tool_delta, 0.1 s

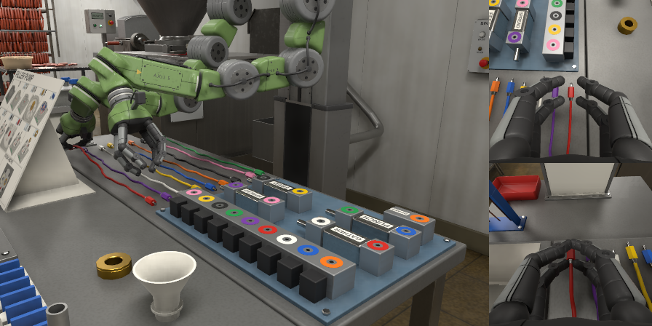R -531 308 1268, -48 65 59, 78 0 63, 0, tips 18 -3 145, 18 5 147, -18 10 146, -18 -9 146. L -211 267 878, 39 79 -47, -77 0 -64, 18, tips 18 17 147, 18 -17 147, -18 -17 147, -18 17 146. Base. Camera 355, 0 29 96, 100 0 0

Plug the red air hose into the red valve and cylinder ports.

R508498494500478500501t500538468i500446442m500447449r500553449 L491500508500508500501t500500500i500499500m500500500r500500500 B500500500
